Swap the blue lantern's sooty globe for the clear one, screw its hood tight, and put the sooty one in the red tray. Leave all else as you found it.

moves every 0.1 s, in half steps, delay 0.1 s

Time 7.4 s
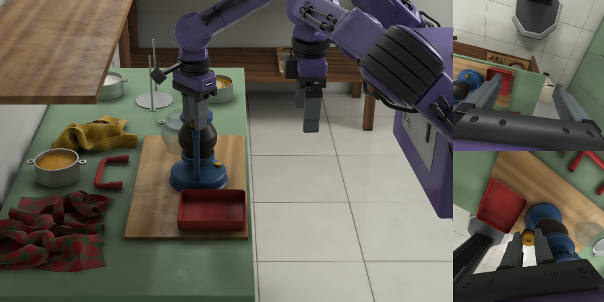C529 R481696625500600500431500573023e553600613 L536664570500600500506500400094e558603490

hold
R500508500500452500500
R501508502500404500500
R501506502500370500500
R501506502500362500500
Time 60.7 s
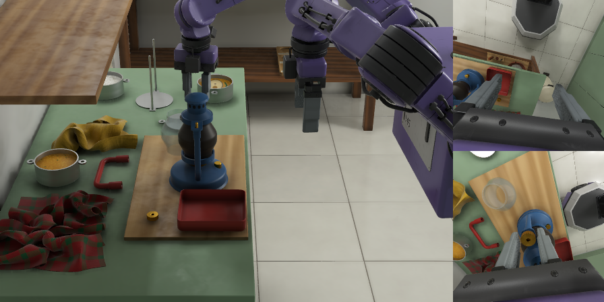C529 R481695658500600500596500471033e559617679 L536664571500600500506500400094e558603490

R500498500500644500500
R500500500499644498500
R500500500499646498500e493464452
R500500500500646500500
R500498500500644500500
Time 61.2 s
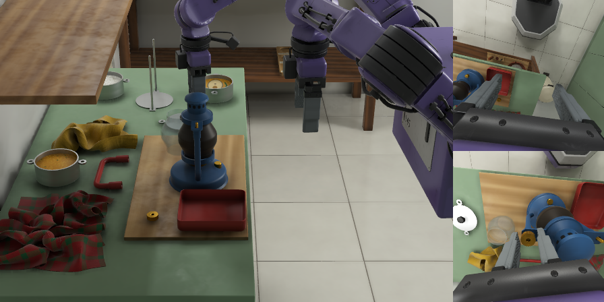C529 R481695658500600500514500401033e557608669 L536664570500600500506500400094e558603490

R500498500500644500500e490470444
R500498500500644500500
R500500500500644500500
R500500500500644500500
R500500500500644500500e489486438
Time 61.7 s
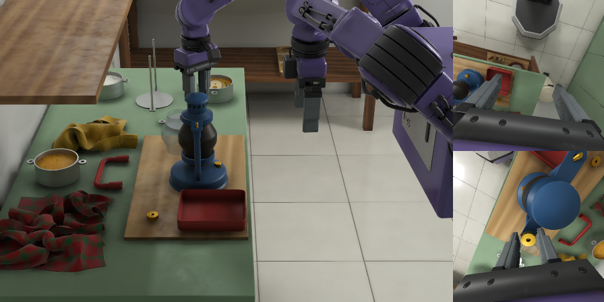C529 R481695658500600500417500444033e555601656 L536664571500600500506500400094e558603490

R500500500500644500500
R502500499500644500500
R500500500500644500500
R500500500500636500500
R500500500500594500500
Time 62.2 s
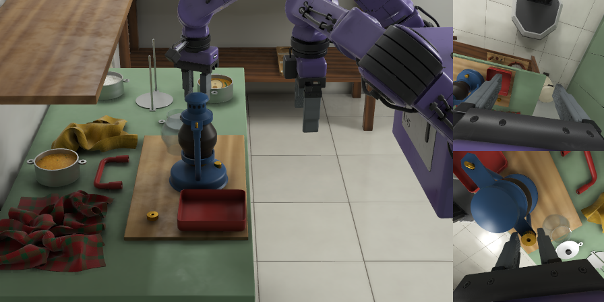C529 R481695658500600500414500550033e552599642 L536664571500600500506500400094e558603490

R500498500500546500467
hold
hold
hold
R500500500500492500500
